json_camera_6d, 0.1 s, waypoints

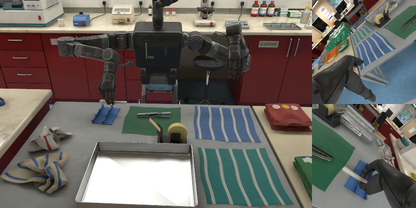R -221 -15 1323, 0 86 51, -12 51 -85, 11, tips 15 33 124, 24 59 125, 6 59 125, -10 42 56, -22 42 51. L 392 -172 1409, 0 86 51, 5 -51 86, 96, tips 15 12 123, 21 -106 124, 4 -106 125, -13 -107 122, -28 -104 102. Base. Camera 1520, 0 -86 -51
{"right": {"position": [-0.221, -0.015, 1.323], "rotation": [0.992, 0.061, -0.108, -0.124, 0.506, -0.854], "gripper": 0.011, "thumb": [0.015, 0.033, 0.124], "index": [0.024, 0.059, 0.125], "middle": [0.006, 0.059, 0.125], "ring": [-0.010, 0.042, 0.056], "little": [-0.022, 0.042, 0.051]}, "left": {"position": [0.392, -0.172, 1.409], "rotation": [-0.999, -0.023, 0.044, 0.049, -0.507, 0.860], "gripper": 0.096, "thumb": [0.015, 0.012, 0.123], "index": [0.021, -0.106, 0.124], "middle": [0.004, -0.106, 0.125], "ring": [-0.013, -0.107, 0.122], "little": [-0.028, -0.104, 0.102]}, "base": [0.000, 0.000, 0.000]}

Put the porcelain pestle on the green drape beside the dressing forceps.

{"right": {"position": [-0.121, -0.008, 1.292], "rotation": [0.999, 0.021, -0.044, -0.049, 0.505, -0.861], "gripper": 0.000, "thumb": [0.016, 0.047, 0.119], "index": [0.023, 0.052, 0.123], "middle": [0.006, 0.053, 0.122], "ring": [-0.010, 0.044, 0.055], "little": [-0.021, 0.042, 0.051]}, "left": {"position": [0.393, -0.172, 1.409], "rotation": [-0.999, -0.023, 0.044, 0.049, -0.507, 0.861], "gripper": 0.096, "thumb": [0.015, 0.012, 0.123], "index": [0.021, -0.106, 0.124], "middle": [0.004, -0.106, 0.125], "ring": [-0.013, -0.107, 0.122], "little": [-0.028, -0.104, 0.102]}, "base": [0.000, 0.000, -0.001]}
